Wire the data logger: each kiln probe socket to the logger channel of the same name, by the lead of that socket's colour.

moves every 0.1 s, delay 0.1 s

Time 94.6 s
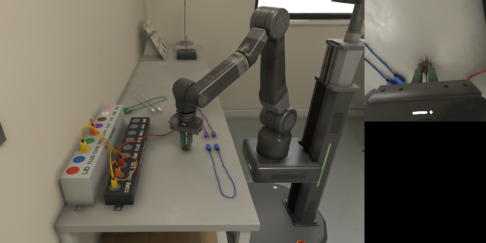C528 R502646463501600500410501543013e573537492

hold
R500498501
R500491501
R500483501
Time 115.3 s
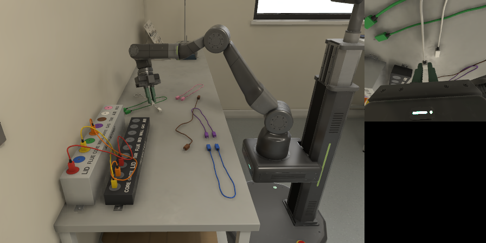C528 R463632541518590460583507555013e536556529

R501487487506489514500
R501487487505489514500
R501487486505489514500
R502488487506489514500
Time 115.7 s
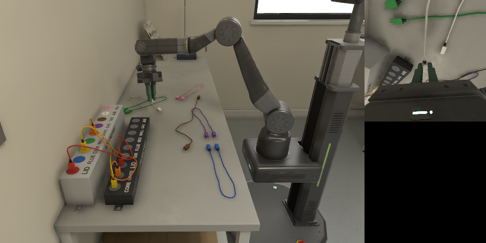C528 R463627535505595469571518568013e546548523

R502489485505489514500
R502491484505489514500
R502494483505489513500
R502496483505489513500
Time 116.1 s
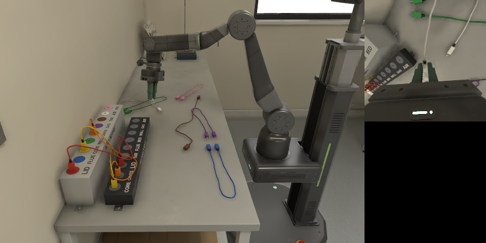C528 R464623529489597477553526581013e556541518

R501496482505489514500
R502496482506489514500
R502496481506489514500
R502496481505489514500
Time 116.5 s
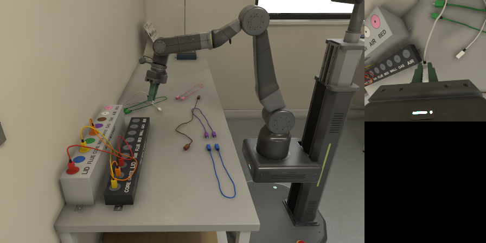C528 R464622522473595481534527590013e566537514

R502495482505489514500
R503495482505489514500
R503496481505489514500
R502496481505490514500
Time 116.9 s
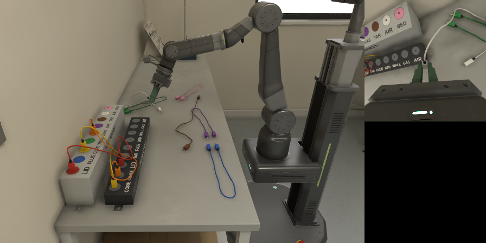C528 R465620514457589483512524596013e576534512

R500496482505489514500
R498497485505489513500
R493499489505489513500
R488502493505489514500
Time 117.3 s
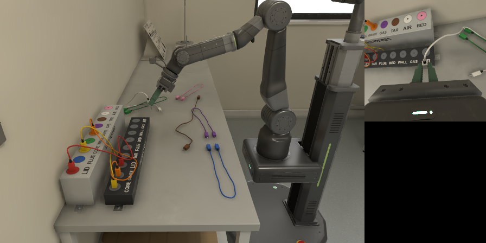C528 R464619506443580481492517598013e582532510

R485504496505489514500
R483505499504490513500
R482505500504492511500
R482507500504493509500
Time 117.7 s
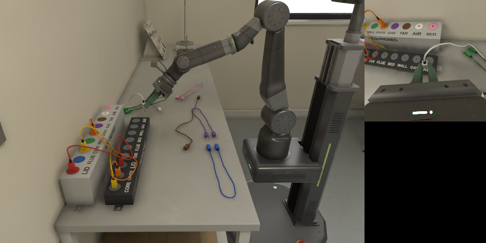C528 R458620504431569477474507596013e579533510

R484511499502495506500
R486514500501497503500
R491512500
R496508500
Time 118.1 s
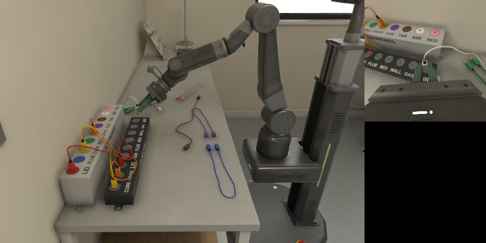C528 R451625504427563474466500594013e571535511

R499503500
hold
hold
hold
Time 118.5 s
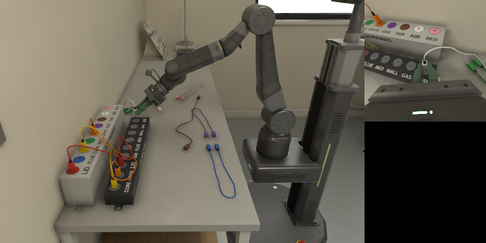C528 R449628504427563474466500594013e568536511

hold
hold
hold
R501499501
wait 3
R501502499
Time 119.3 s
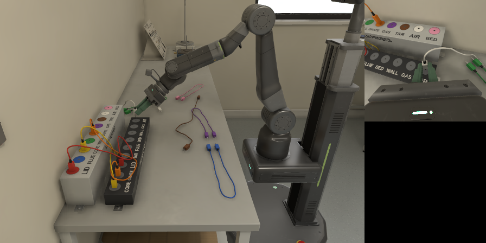C528 R449628504427563474466500594013e568536511

R501505499
R501507499
R501507500
R501506500
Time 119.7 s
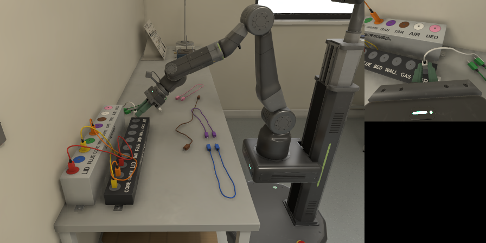C528 R449630504427563474466500594013e567536511

R501505500
R501504500
hold
hold
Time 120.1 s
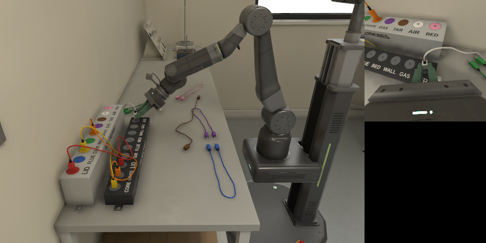C528 R449632504426562474466500594013e566537511

R500507500
R500512500501500498500
R499513500501500497500
R499515500
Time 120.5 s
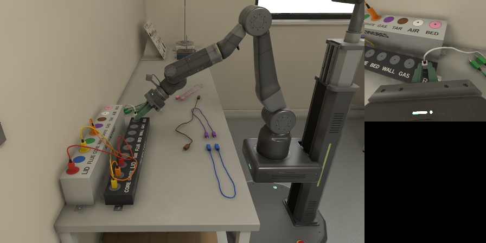C528 R449633504427563474466500594013e565537511

R499515499501500497500
hold
hold
R499512500
R500505500500500499500
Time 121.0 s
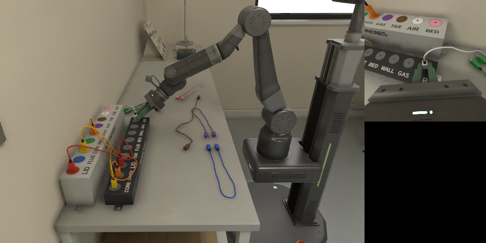C528 R449634504427563474466500594013e564538511

R501499500500500500500
R501498500
R501497500500500501500
hold
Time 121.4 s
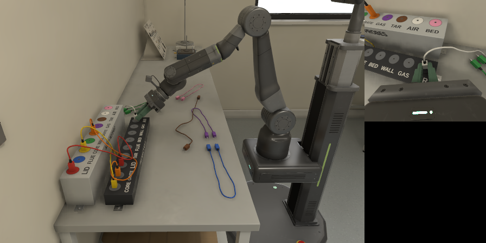C528 R449634504427563474466500594013e565537511

hold
R501497500500500500510
hold
hold
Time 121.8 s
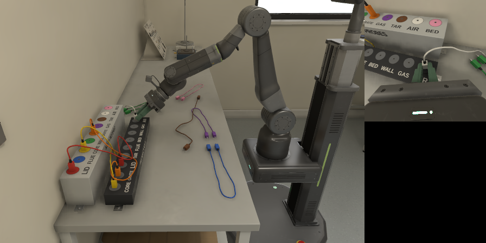C528 R449634504427563474466500594013e565537511

hold
R502499501
R505496502
R511490503
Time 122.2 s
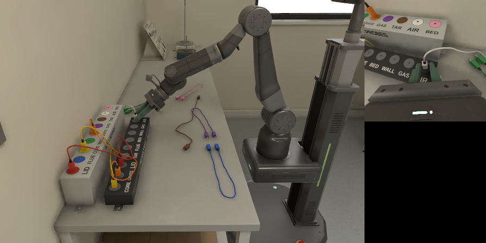C528 R449633504427563474466500594023e565537511

R519482506499500500500
R524477508498501499500
R524480507497504496500
R522487504496507492500
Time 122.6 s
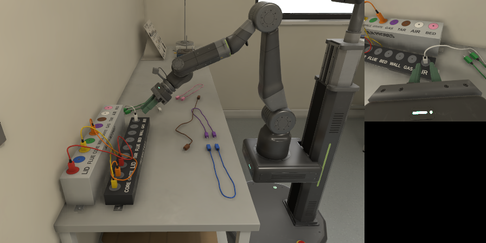C528 R458625506427563474468502595023e574534512

R521493501494509490500
R520496500493510489500
R520498499492510488500
R519498499491510487500
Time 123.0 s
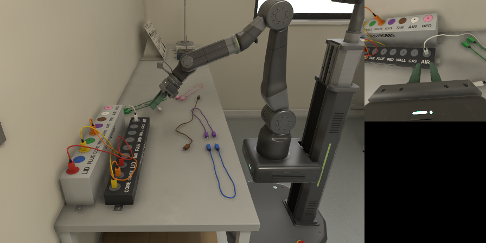C528 R466623507434572477482515597023e583532511

R519498500491511487500
R520498500492511487500
R521499499492511487500
R521501498492511487500
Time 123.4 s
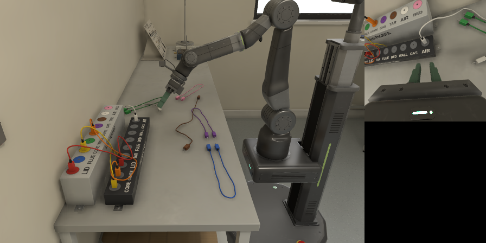C528 R475622507445580477502529596023e588531512

R520502498492510488500
R520502498492510488500
R521501498492511487500
R521501498492511487500
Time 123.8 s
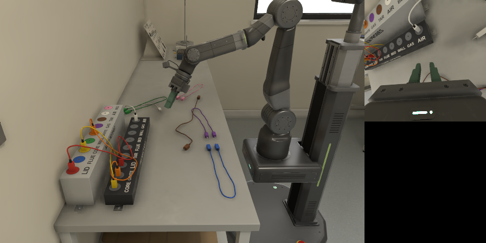C528 R484623506457587474523538589023e592531512

R520501498492510487500
R520501498491510487500
R521501498491511488500
R521501498492511488500
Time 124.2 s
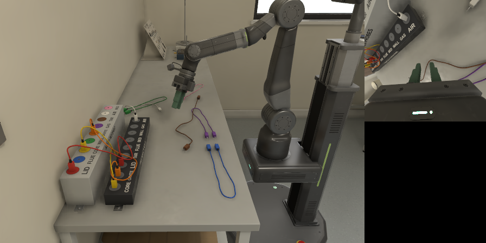C528 R492623505469590469545542579023e594530512

R521501498492510487500
R520501498492510487500
R520501497492511487500
R520500497492511487500
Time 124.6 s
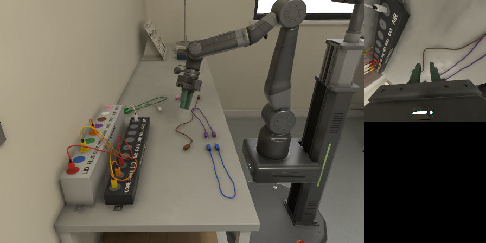C528 R501624504481591462564541565023e595530513

R520500498492510488500
R520500497492510488500
R521500497491511487500
R520500497491511487500
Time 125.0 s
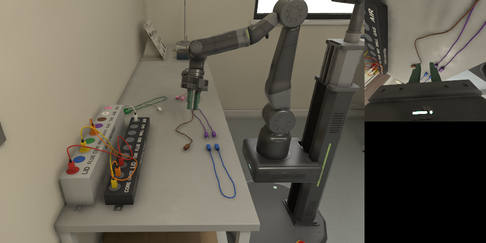C528 R510624503491588453581534548023e597530513

R520500497492510487500
R520500497492510487500
R519501497492510487500
R518503498492511488500
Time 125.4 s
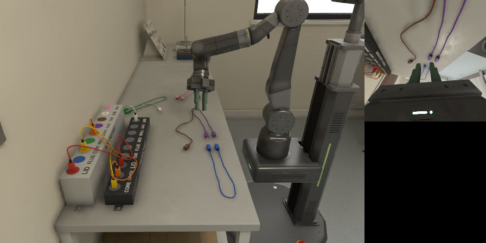C528 R518624501499582443593522530023e598530513

R515506498492511488500
R514509498492510488500
R514514498493509489500
R514516498494508490500
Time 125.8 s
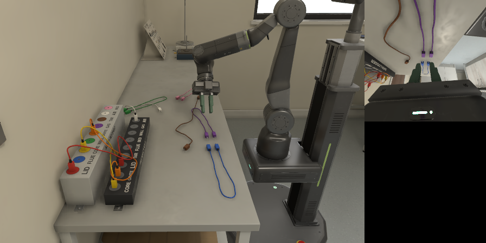C528 R525627501503575434599508513023e597530514

R512515498496505494500
R510512499498502497500
hold
R502502500
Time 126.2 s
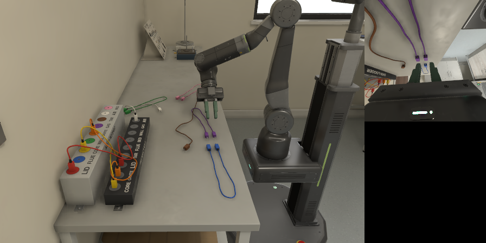C528 R530633500505571430600500507023e594530515

R500500500
hold
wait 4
R499500500
hold
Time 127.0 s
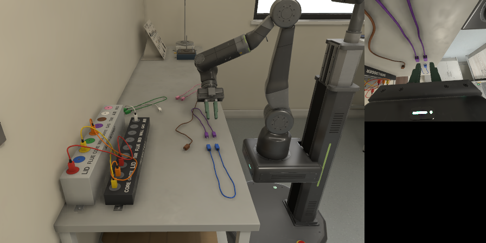C528 R530633500505571430600500507023e593530515

hold
hold
R501504492
R502508482500499500500
R503512473499498500500
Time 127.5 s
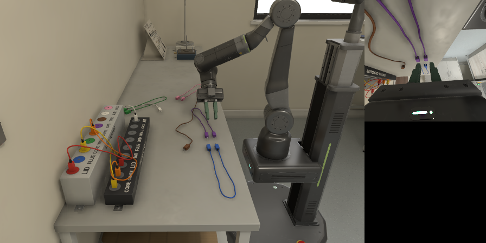C528 R529634499505571430600500507023e593530515

R503516470499498500500
R502517476
R501516487
R500512495
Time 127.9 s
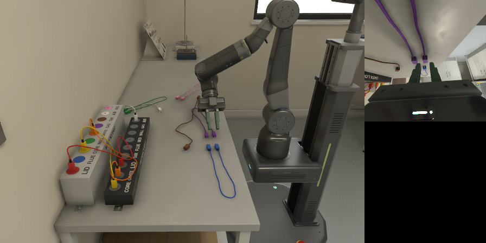C528 R530640488507570429600500509023e590531514

R501508499
R501504500
hold
hold
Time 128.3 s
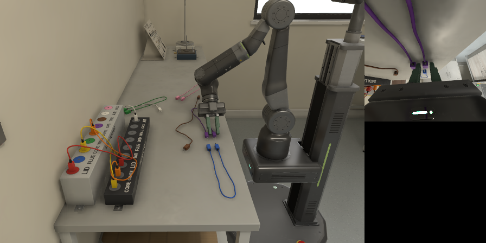C528 R530644486506570429600500509023e586531514

hold
R500500501500499500477
hold
R500500500500500500500
hold
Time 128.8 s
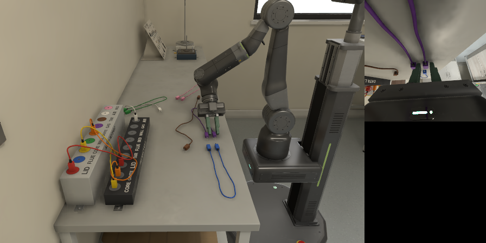C528 R530644486507570429599500510022e586531514

hold
hold
R501494500
R501485500
R501479500
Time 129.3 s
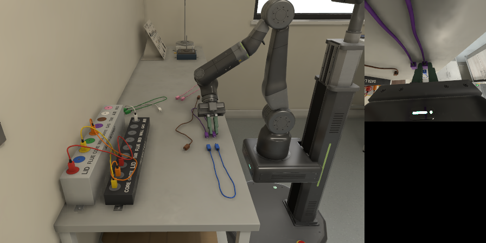C528 R530644486507570429600500510013e587531514

R500477500
R500481500
hold
hold
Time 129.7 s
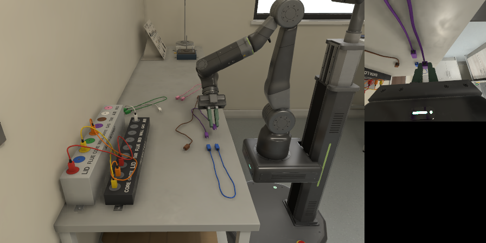C528 R531635486507571429600500510013e595530513

hold
hold
R497498500502499502500
R493495500504497503500
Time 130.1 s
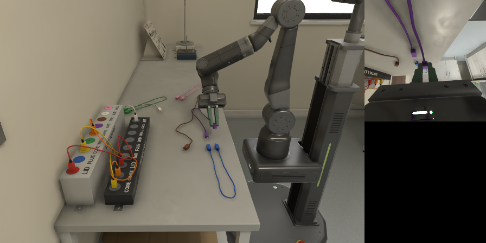C528 R531634486507570429600500510013e595530513

R489492501506494506500
R485490501509493509500
R482488501511492510500
R481487501511491511500
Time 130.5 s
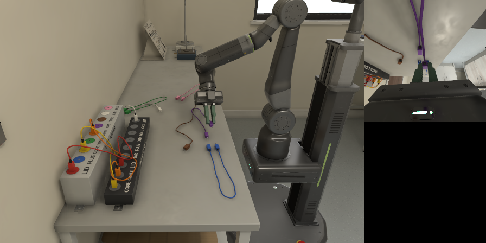C528 R526631487505577437598507517013e597530513

R480487502511491511500
R480487502512491511500
R479488502512491511500
R478490502511491511500
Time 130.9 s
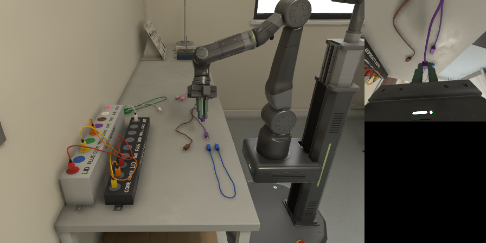C528 R517626488500587451593518533013e599530512

R477494502511491511500
R476497502512491511500
R476499502512490511500
R475500502512490511500
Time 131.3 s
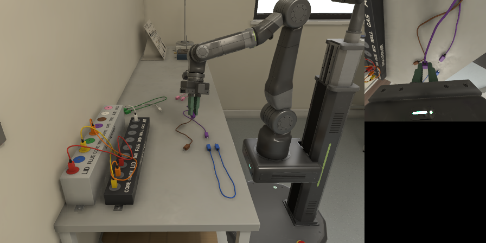C528 R507623488491594467583525549013e598530512

R474501502511491511500
R474501501511491511500
R474501502512491511500
R474500502512491511500
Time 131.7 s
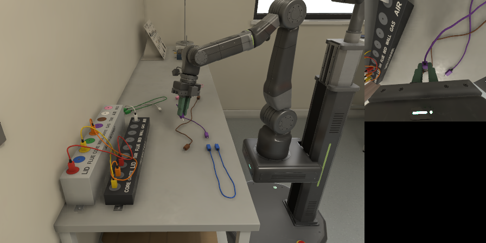C528 R496623489480596481571528565013e593531509

R474500501511491511500
R474499502511491511500
R474499502512491511500
R474499501512491511500
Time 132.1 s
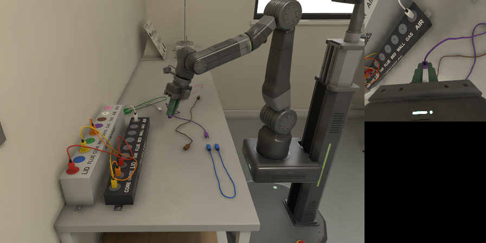C528 R484623490466594494557525579013e588531507

R474499501511491511500
R474499501511491511500
R474499501511491512500
R475499501512490511500
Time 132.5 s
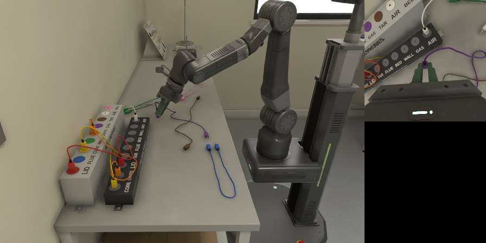C528 R473623490452588504541518589013e582532504

R475498501512490511500
R474498501511491511500
R473499501510492510500
R472501500509493509500
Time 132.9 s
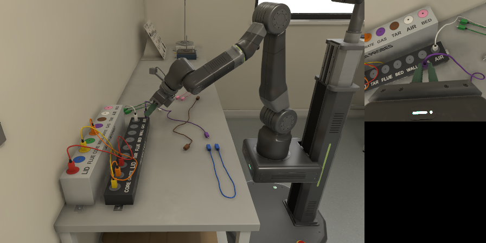C528 R461623490438577511526507596013e576534502

R475506500506495506500
R481510500503497503500
R489509501501499502500
R495507500
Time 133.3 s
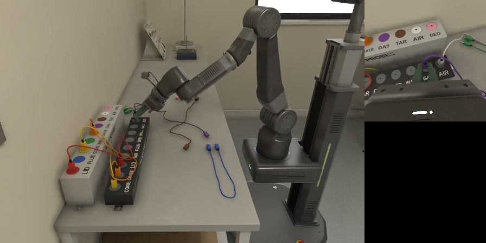C528 R451626490430571513518500598013e568537500

hold
hold
R501499501
hold
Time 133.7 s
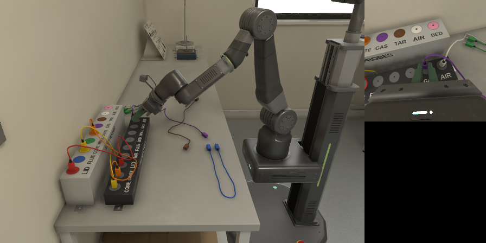C528 R449628490430570513518500598013e565538499

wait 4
R502498501
hold
hold
hold
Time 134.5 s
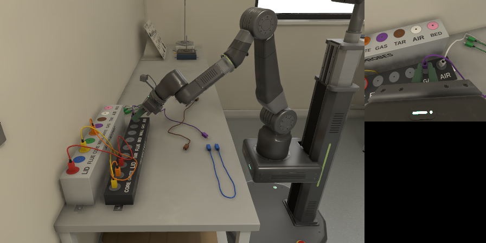C528 R449627490430570513518500598013e566538499

R500502500
R500504500
R500506500
R500506501
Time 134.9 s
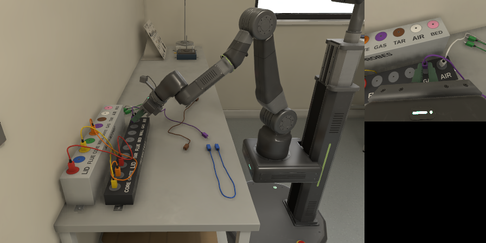C528 R449629490430570513518500598013e565538499

R501506501
R501505500
R500503500
hold
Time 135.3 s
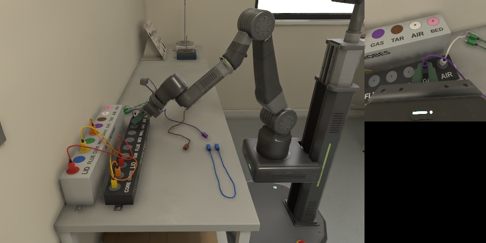C528 R449631490430570513518500598013e563539499

R500501500
hold
R500501500
R500505500
R499510501499500499500
R499512501499500498500
R498513501
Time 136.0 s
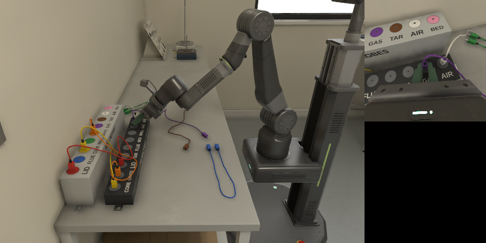C528 R449633490430570513518500598013e562539499

R498511501500500498500
R498512501
hold
R499511501
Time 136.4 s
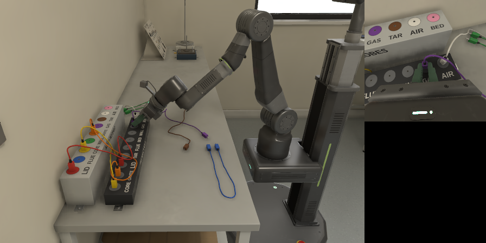C528 R449633490430570513518500598013e562540499

R499505500500500499500
R500499500500500500500
R501497500
R501497500500500501500
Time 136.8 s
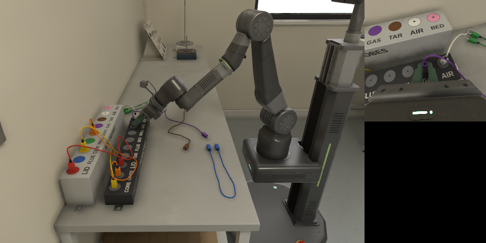C528 R449633490430570513518500598013e562539499

hold
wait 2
R500497500500500501510
R500497500500500501509
hold
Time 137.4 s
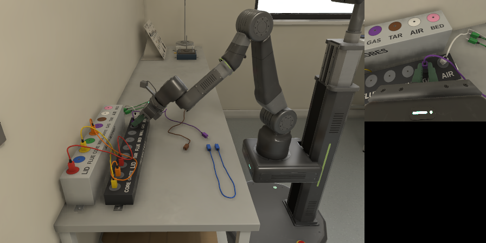C528 R449633490430570513518500598013e562539499

hold
hold
hold
R504497501
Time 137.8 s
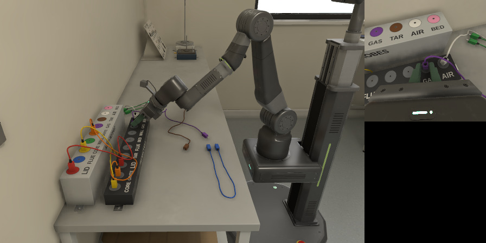C528 R449633490429570513518500598022e562539499

R508491500
R514483499499500500500
R520477499498501499500
R520476502496504499500
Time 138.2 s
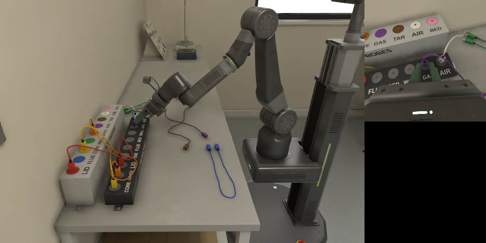C528 R453628490429570512518501598022e567537500

R515481508493507498500
R509488514490510497500
R505492517487512496500
R502495518486512496500
